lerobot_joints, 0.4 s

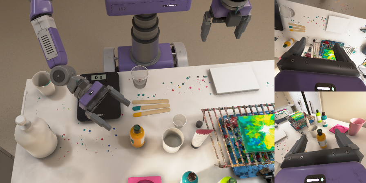R joints 42 70 40 71 42 35 55, 671 -161 156, 61 76 -23, 78 -62 -1, 94. L joints -10 31 -2 76 -20 77 13, 517 175 331, 0 0 -100, 0 100 0, 94. Torso joints 210. Camera 1056 -115 941, -51 3 -86, 8 100 -2
{"right_j1.pos": 42.0, "right_j2.pos": 70.2, "right_j3.pos": 39.7, "right_j4.pos": 71.2, "right_j5.pos": 42.0, "right_j6.pos": 34.9, "right_j7.pos": 54.7, "right_grip.pos": 100, "left_j1.pos": -9.6, "left_j2.pos": 31.2, "left_j3.pos": -1.6, "left_j4.pos": 76.1, "left_j5.pos": -19.6, "left_j6.pos": 76.5, "left_j7.pos": 13.4, "left_grip.pos": 100, "t1.pos": 210.4}

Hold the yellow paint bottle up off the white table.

{"right_j1.pos": 38.5, "right_j2.pos": 75.5, "right_j3.pos": 37.7, "right_j4.pos": 64.0, "right_j5.pos": 40.6, "right_j6.pos": 37.7, "right_j7.pos": 55.0, "right_grip.pos": 100, "left_j1.pos": -9.6, "left_j2.pos": 31.2, "left_j3.pos": -1.6, "left_j4.pos": 76.1, "left_j5.pos": -19.6, "left_j6.pos": 76.5, "left_j7.pos": 13.4, "left_grip.pos": 100, "t1.pos": 210.3}
